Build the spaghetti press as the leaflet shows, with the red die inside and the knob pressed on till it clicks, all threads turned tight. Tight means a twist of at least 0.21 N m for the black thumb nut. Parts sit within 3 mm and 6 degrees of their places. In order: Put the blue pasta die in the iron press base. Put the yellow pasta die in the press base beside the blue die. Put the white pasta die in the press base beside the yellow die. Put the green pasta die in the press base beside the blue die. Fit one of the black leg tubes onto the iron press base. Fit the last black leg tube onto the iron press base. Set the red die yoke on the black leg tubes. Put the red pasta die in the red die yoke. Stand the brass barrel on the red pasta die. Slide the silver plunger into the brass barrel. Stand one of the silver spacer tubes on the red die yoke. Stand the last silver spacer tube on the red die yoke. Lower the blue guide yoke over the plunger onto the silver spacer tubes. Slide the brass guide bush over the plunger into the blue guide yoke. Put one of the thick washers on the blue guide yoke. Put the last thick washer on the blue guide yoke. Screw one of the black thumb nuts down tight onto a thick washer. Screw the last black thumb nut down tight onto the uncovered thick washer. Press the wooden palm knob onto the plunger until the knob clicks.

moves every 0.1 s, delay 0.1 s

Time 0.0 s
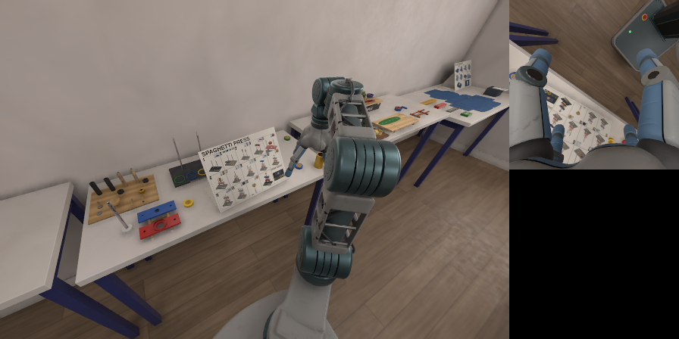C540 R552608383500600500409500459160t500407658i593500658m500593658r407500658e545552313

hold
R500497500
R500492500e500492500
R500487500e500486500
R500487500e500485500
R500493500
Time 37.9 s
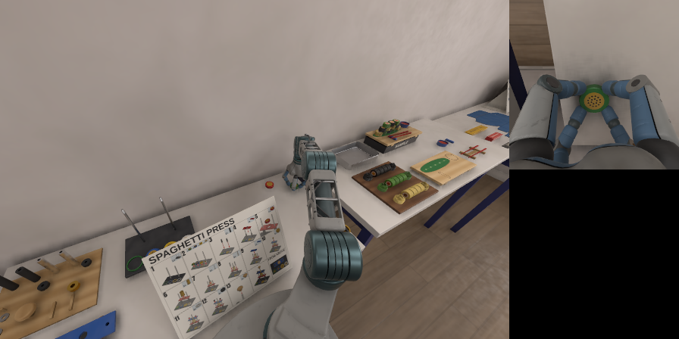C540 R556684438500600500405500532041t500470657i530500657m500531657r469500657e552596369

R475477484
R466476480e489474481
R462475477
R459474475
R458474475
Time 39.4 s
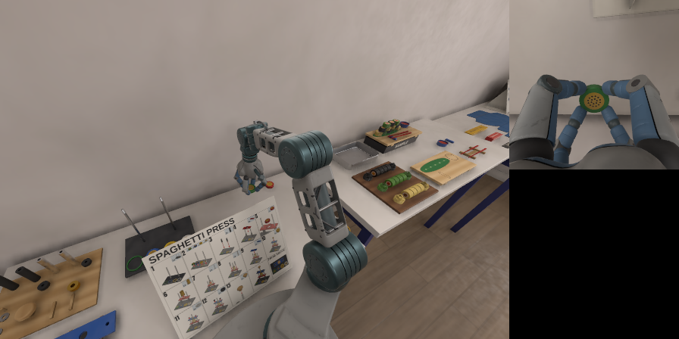C540 R492652398500600500405500532041t500470657i530500657m500531657r469500657e529564339

R456494467
R457496467
R457498467
R457500466
R457502465
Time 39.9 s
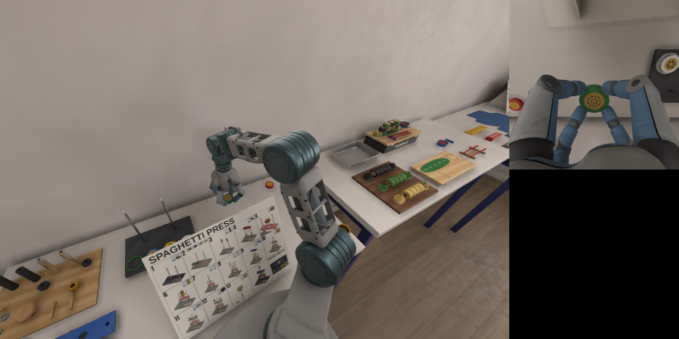C540 R469650380500600500405500532041t500470657i530500657m500531657r469500657e519562333

R458504466e480504493
R457505467
R457505467
R456506467
R456507468
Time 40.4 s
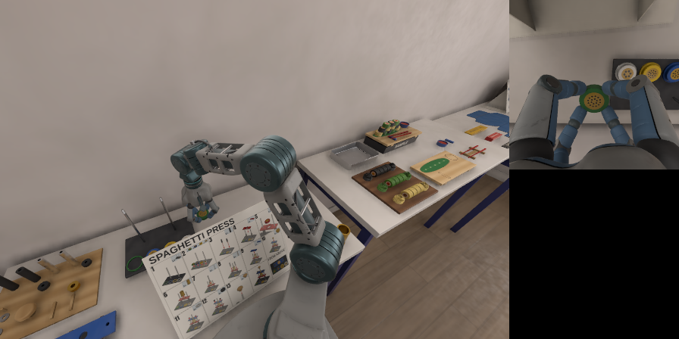C540 R446653362501600500405500532041t500470657i530500657m500531657r469500657e506564330

R456509470
R455510471
R454512472
R454514474
R454516476e461521495
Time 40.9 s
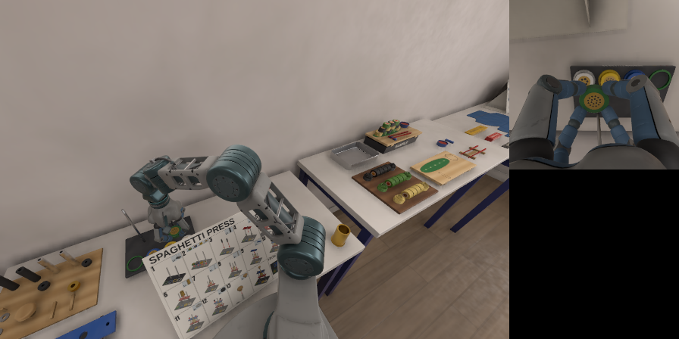C540 R422659347501600500405501532041t500470657i530500657m500531657r469500657e487570327

R453517478
R454518480
R454520481
R456522482
R460522484
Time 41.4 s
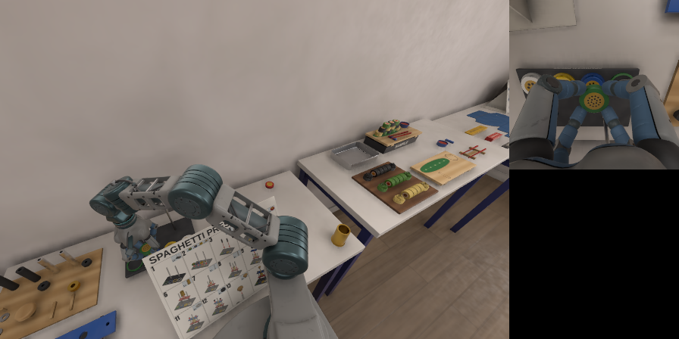C540 R398669336501600500405501532041t500470657i530500657m500531657r469500657e465582324

R469522488
R480521492
R490515496
R497507499
hold
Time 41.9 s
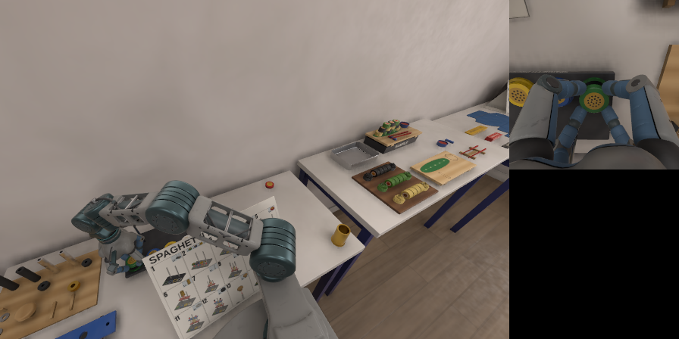C540 R388679332501600500405501532041t500470657i530500657m500531657r469500657e455589321

hold
R500499500
hold
R500501500
R501503500
R501504500
R500504500
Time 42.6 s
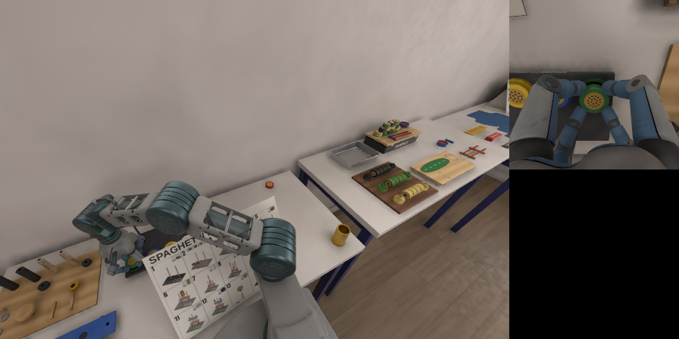C540 R388680332500600500405500532041t500470657i530500657m500531657r469500657e455590322

R500504500
R500504500
hold
R500501500
hold
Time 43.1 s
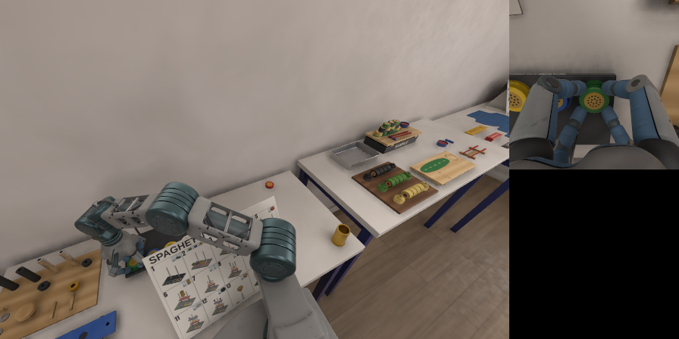C540 R388681332500600500405500532042t500470657i530500657m500531657r469500657e454590322

hold
Rt500506498i490500497m500490497r510500497
Rt500501500i501500500m500501500r501500500
Rt500498500i502500500m500502500r498500500
Rt500496500i504500500m500504500r496500500
Rt500494500i505500500m500505500r494500500
Rt500494500i505500500
Rt500497500m500502500r498500500
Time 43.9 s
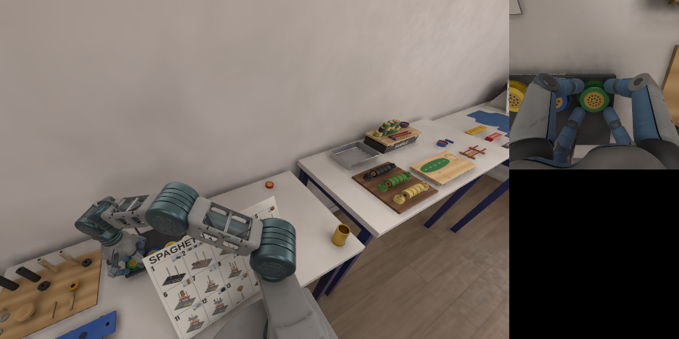C540 R388681332500600500405500532054t500464657i536500657m500537658r463500658e454590322

hold
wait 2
R501491501
R501481501
R501474500
R500473499
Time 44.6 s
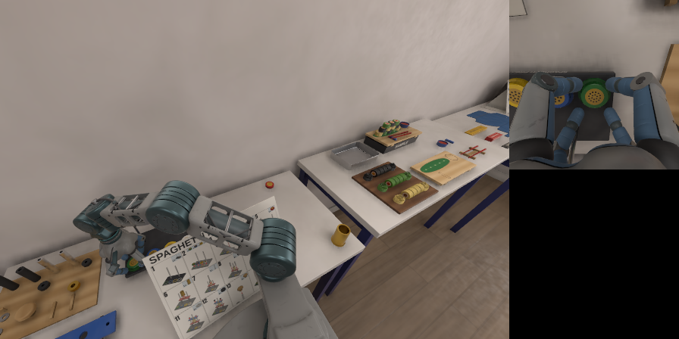C540 R388676333500600500405500532055t500463657i537500657m500537658r463500658e456587321

R499478499
R500485500e503498500
R500493500
hold
hold
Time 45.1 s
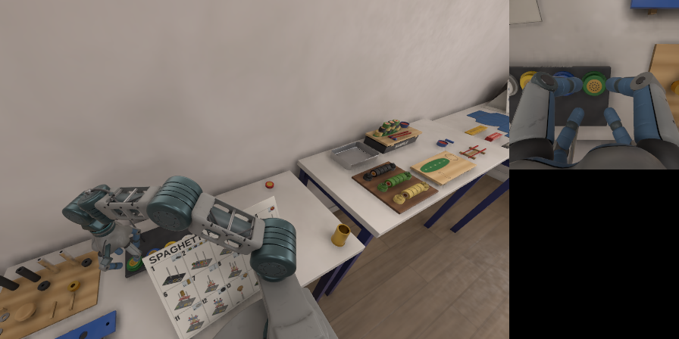C540 R388668332500600500405500532055t500463657i537500657m500537658r463500658e457585321

R500500500
hold
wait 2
B494500506
B482500516
B470499529
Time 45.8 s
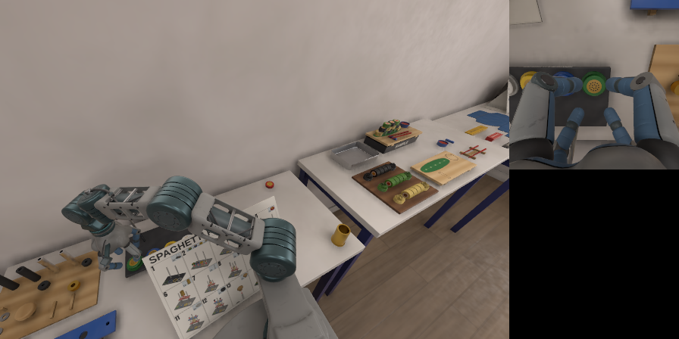C540 R388668332500600500405500532055t500463657i537500657m500537658r463500658e458585318

R500498496 B460498540
B451498547
B444497551
R501499499 B439497556
B437497558
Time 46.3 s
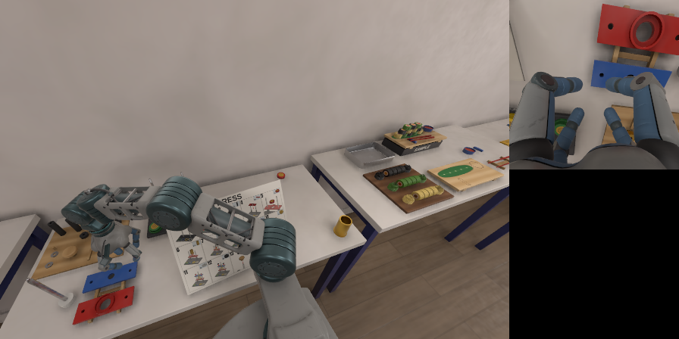C540 R388668332500600500405500532055t500463657i537500657m500537658r463500658e457585316

B438497557
B441497555
B447497549
B455498541
B464498532
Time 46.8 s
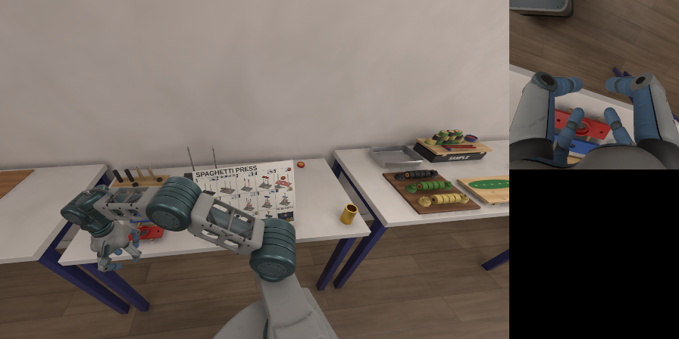C540 R388668332500600500405500532055t500463657i537500657m500537658r463500658e457585318

B475499522
R500501502 B488499510
R501501504 B499499504
B505500510
B510500522
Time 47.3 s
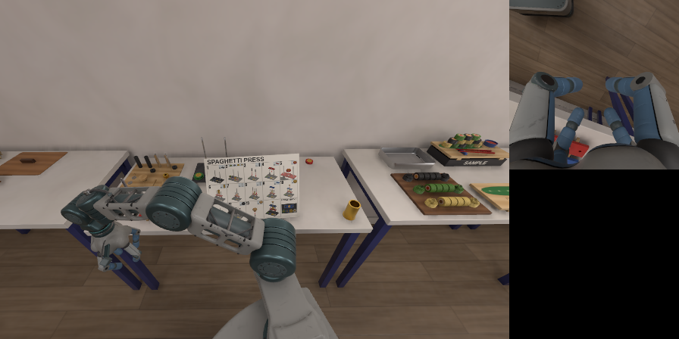C540 R388668333500600500405500532055t500463657i538500657m500537658r463500658e457585321

R499499497 B515500534
B520500543
R499501500 B524501552
R499500499 B527501560
B530502566
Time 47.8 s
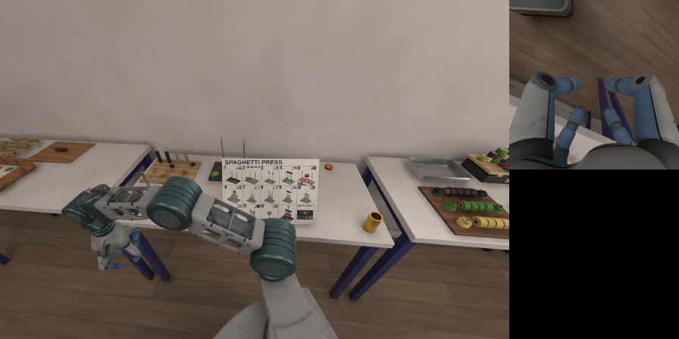C540 R388668332500600500405500532055t500463657i538500657m500537658r463500658e455585321

R500500500 B533502571
B536502575
B537503578
B538503581
B538503581
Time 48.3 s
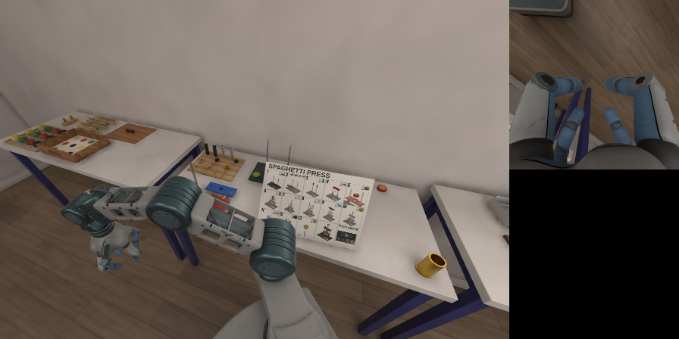C540 R388668332500600500405500532055t500463657i538500657m500537658r463500658e454585320

R500500500 B538503579
B537503577
B535503573
B533503568
B530502561
